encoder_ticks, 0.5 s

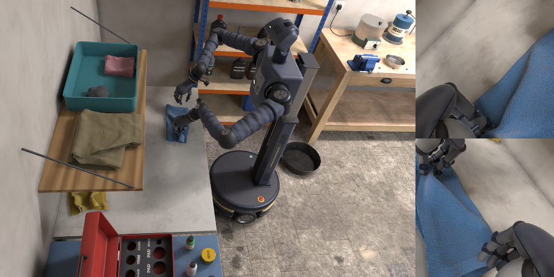R joints 73 51 -95 116 44 -51 49, 497 -132 865, 0 0 -100, 86 51 0, 29, tips 15 25 124, 21 69 126, 4 69 125, -13 70 121, -27 72 109. L joints 74 35 -101 108 33 -65 82, 527 81 835, 0 0 -100, -99 16 0, 2, tips 15 -34 125, 21 -51 126, 4 -51 126, -13 -47 122, -28 -49 109. Torso joints 695. Base. Camera 673 1385 2204, -16 -66 -73, -99 9 13
2876,2633,968,3373,2554,1470,2602,29,15,25,124,21,69,126,4,69,125,-13,70,121,-27,72,109,2893,2445,895,3279,2418,1306,2975,2,15,-34,125,21,-51,126,4,-51,126,-13,-47,122,-28,-49,109,695,0,0,2048

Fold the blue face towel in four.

2876,2633,968,3373,2553,1470,2602,30,15,25,125,21,69,125,4,70,125,-13,70,121,-27,72,109,2929,2443,907,3283,2443,1303,2964,0,17,-58,117,20,-37,120,5,-44,122,-13,-48,122,-28,-50,109,695,0,0,2048
